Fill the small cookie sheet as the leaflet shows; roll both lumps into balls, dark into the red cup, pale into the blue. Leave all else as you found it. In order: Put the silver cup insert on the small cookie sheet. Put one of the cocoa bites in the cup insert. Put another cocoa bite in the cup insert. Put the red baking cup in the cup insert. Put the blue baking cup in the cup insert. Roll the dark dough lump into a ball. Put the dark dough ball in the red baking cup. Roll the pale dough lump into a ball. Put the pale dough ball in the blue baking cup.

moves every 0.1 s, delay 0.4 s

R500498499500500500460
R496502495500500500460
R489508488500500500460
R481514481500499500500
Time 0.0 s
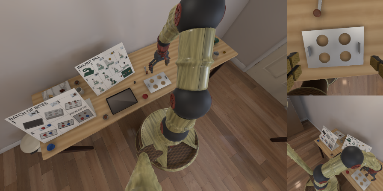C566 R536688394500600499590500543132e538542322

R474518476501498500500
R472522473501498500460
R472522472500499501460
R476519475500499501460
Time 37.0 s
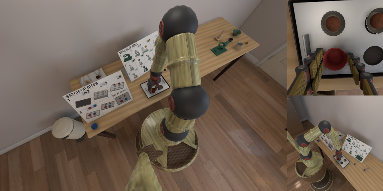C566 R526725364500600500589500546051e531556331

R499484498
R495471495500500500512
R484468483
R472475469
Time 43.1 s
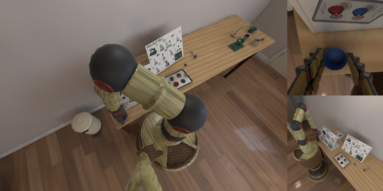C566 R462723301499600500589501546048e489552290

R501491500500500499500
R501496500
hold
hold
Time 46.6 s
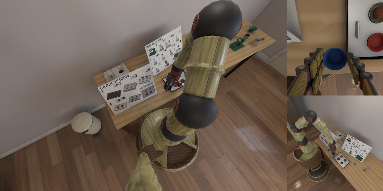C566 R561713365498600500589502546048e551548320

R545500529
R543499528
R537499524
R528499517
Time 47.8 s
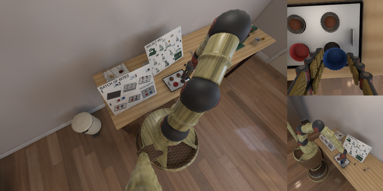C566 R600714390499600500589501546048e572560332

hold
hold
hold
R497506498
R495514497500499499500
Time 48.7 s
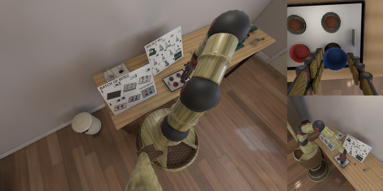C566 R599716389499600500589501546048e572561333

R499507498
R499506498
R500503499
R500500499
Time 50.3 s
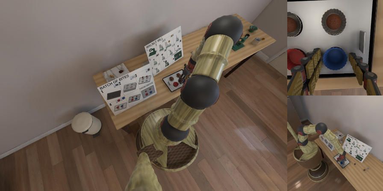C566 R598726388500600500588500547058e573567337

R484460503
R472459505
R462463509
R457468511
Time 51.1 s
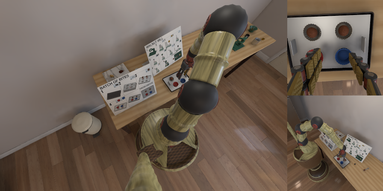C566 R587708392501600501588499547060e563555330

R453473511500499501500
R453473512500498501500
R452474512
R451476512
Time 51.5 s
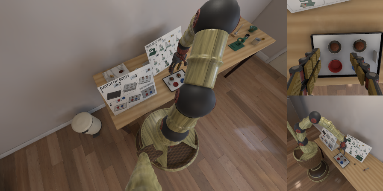C566 R568696397501600500588499548062e552549327

R449480511500499501500
R448485511
R446493509
R446498509500499501500
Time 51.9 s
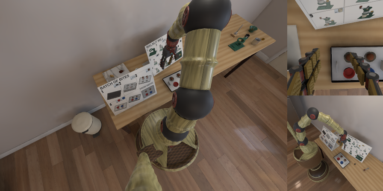C566 R549685403501600500587499549062e543545324

R446504507
R447509506500499501500
R449516504500499501500
R450520503
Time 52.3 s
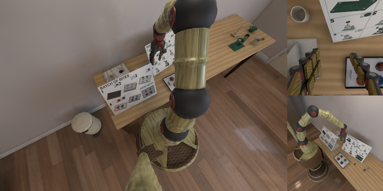C566 R527679408501600500587499550062e534545325

R451523503500499501500
R452524503
R453525503501499501500
R453525503501499501500
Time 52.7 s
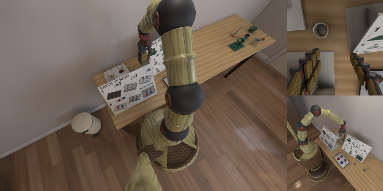C566 R507682411501600500586499551062e524549330

R453525502
R453525503501499501500
R453525503
R455523503500499501500
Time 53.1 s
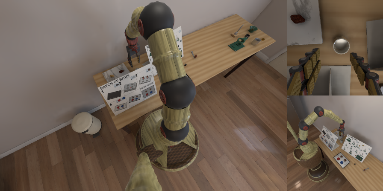C566 R484694413501600500585499552062e513558336

R462519503
R472514502501499502500
R486508500
hold
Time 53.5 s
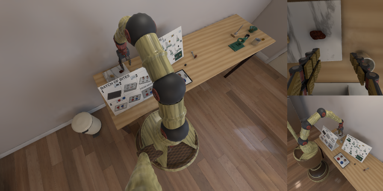C566 R463705414501600500585499553062e501569341

R502498500
hold
R501499500500500500500
hold
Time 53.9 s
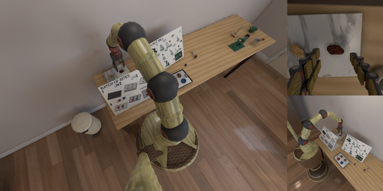C566 R451712415501600500584499554062e494576343

R501504500500502500496
R503514500500505500500
R503522500500507500500
R502525500500507500500
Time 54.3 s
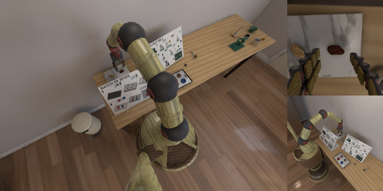C566 R451712416500600500584500554062e494576344

R502521500500505501500
R502516499500502501489
R502508499
R501502499
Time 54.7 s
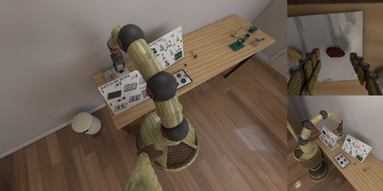C566 R451718416501600500587499549061e493580346

hold
R501499499500500500496
hold
hold
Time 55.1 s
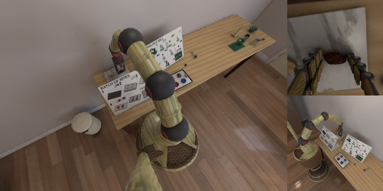C566 R451725416500600499589500545048e492585348

hold
hold
hold
hold
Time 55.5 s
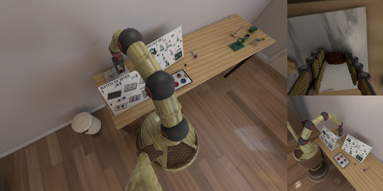C566 R451725416500600500589500545043e492585348

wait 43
R501500499500500500497
hold
hold
hold
hold
R502500500
hold
hold
hold
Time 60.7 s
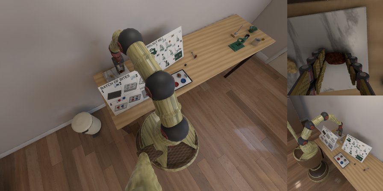C566 R451725416500600499589500545040e492585348

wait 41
R502500500501500500496
hold
R502500499
hold
hold
hold
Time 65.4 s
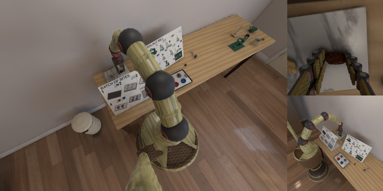C566 R451725416500600500589500545040e492585348

R502500499500500500497
hold
R501500500500500500497
hold
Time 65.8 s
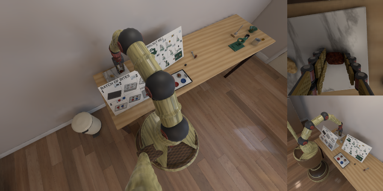C566 R451725416500600500589500545036e492585348

hold
R501499499500499500497
hold
hold
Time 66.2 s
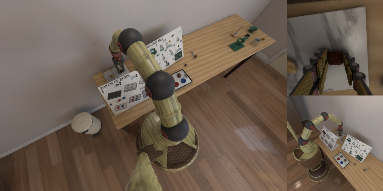C566 R451725416500600500589500545031e492585348

R502499499501500500497
hold
R501499500500500500500
hold
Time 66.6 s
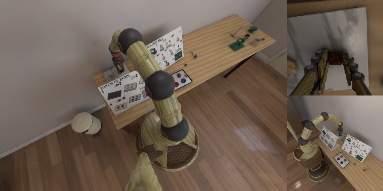C566 R451725416500600499589500545029e492585348

hold
hold
R502499499
hold
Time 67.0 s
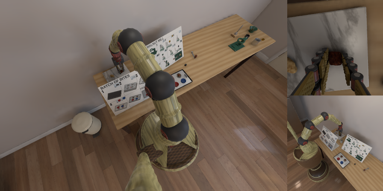C566 R451725416500600500589500545026e492585348

R502499500
hold
hold
hold
R501499500500500500520
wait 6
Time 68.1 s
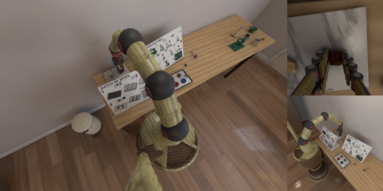C566 R451725416500600499589500545026e492585348

hold
hold
hold
R503489500501500499500
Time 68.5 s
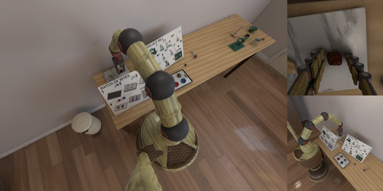C566 R451725416500600500589500545046e492585348

R505480501502500497490
R506478504505499493460
R508485504508499488460
R510491506510499485460
R510492507510499484460
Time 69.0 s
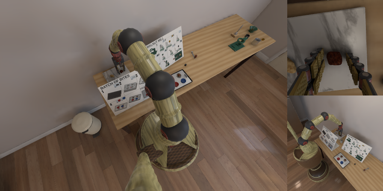C566 R451725416501600500589500545046e492584348

R511492508510498483466
R511492508510498483500
R511494507511498484500
R511493508511499484500
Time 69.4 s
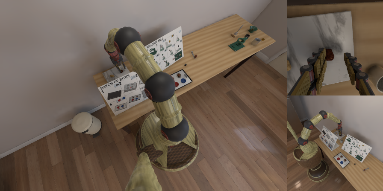C566 R454718418516598510587481546034e489581344

R512493507511499484500
R512494507511498484500
R511495507511498484500
R511494508511499483500
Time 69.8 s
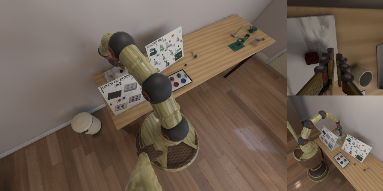C566 R459716421538589524578455543000e483584341

R512494508510498483500
R511494508510498484500
R511494507511498484500
R511494507511498484500
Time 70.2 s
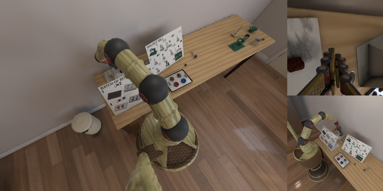C566 R463713425556574537564433537000e477591340

R511494507511498484500
R511493507511499484500
R512494507511499483500
R512494507511498483500
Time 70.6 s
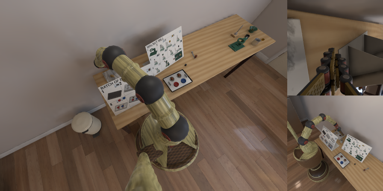C566 R468712428570553548545415527000e472601340

R511496507510498484500
R511497506510498485500
R510502506508499489500
R509507504505499492500
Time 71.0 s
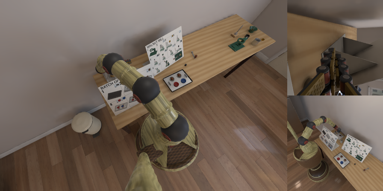C566 R472709432578528555524404514000e469613341

R506504502
hold
hold
R501499499
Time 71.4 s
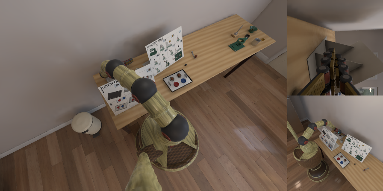C566 R476709434580504559503400502000e468626343

R501500500
R501505500
R502509500
R502509499
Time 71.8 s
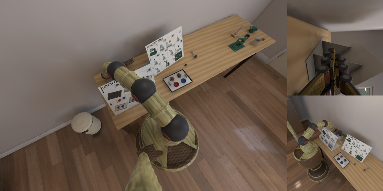C566 R477711435580500560500400500000e468629344

R502505500
R505501503
R510499506
R512498507
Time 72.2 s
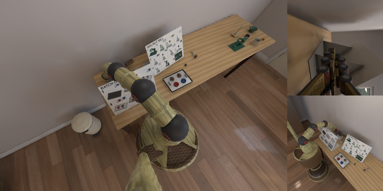C566 R477713435580500560500400500000e468632344

R512496507
R512496507
R512496507
R511497507
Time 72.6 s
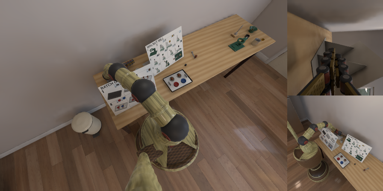C566 R479715437580500560500400501000e469633345

R509497508
R501497512
R492498516
R488498516
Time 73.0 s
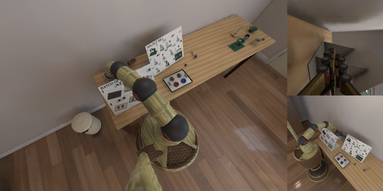C566 R483714439580501560500400501000e472632347

R490498513
R495498507
R501498500
R506498494
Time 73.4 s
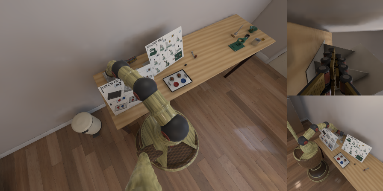C566 R483714445580501560500400501000e472634349

R509498489
R513498483
R516498480
R517499479
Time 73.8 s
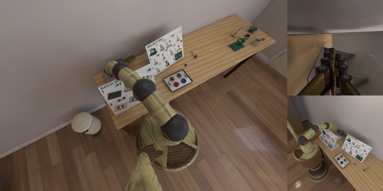C566 R481714448580501560500400501000e473638349

R517499480
R514499482
R511499486
R507499492
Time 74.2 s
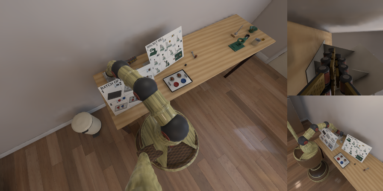C566 R485714442580501560500400501000e473632348

R503499498
R498499505
R493498511
R489498516
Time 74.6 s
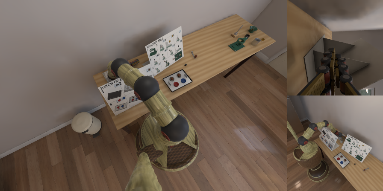C566 R490714435580501560500400501000e474626347

R487498518
R486498519
R486498519
R488498516
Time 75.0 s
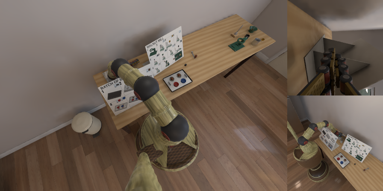C566 R489714437580501560500400501000e474628347

R491498513
R496498507
R501498501
R506497494
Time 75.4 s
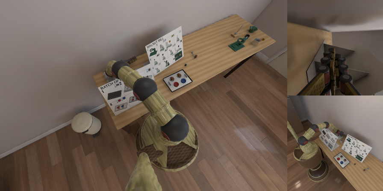C566 R483714445580501559500400501000e473635349

R510498488
R513498483
R517498481
R524498485
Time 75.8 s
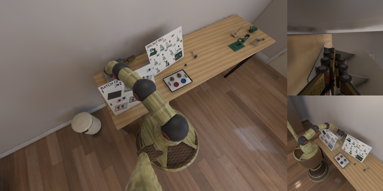C566 R480714449580501559500400501000e473638349

R529498492
R523498504
R511498513
R497499518
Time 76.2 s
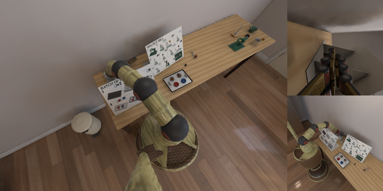C566 R484714443580500560500400501000e473632348

R488498518
R486498506
R486498491
R487498475
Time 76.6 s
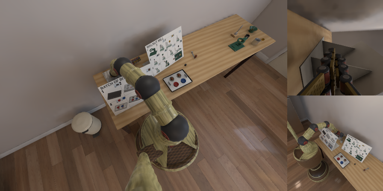C566 R493713443580501560500400501000e477629351

R486498467
R485498474
R483499487
R486500507
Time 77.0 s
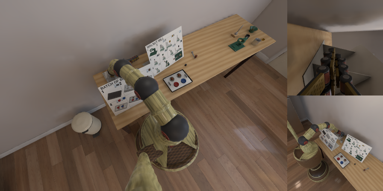C566 R488714446580500560500400501000e475633350

R490499522
R501498525
R509498520
R509497510
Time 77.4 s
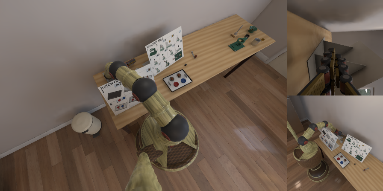C566 R481713437580500560500400501000e470631346

R504497503
hold
hold
hold
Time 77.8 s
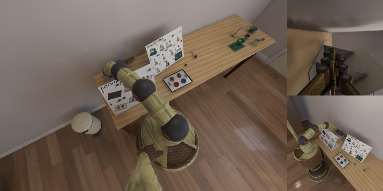C566 R479714445580500559500400501000e472637348

hold
R503498500501500500500
R504498500
hold
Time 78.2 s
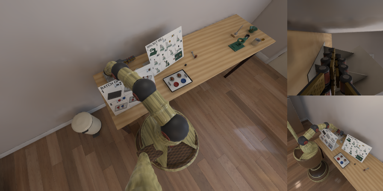C566 R480714446580500560500400501000e472637348

hold
hold
R512498490
R523499481
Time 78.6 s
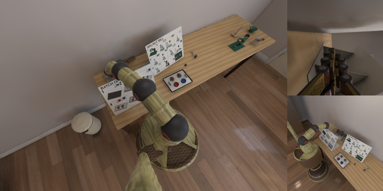C566 R481714446580500560500400500000e472637349

R528498477
R526498478
R521499490
R515499505
R509499518
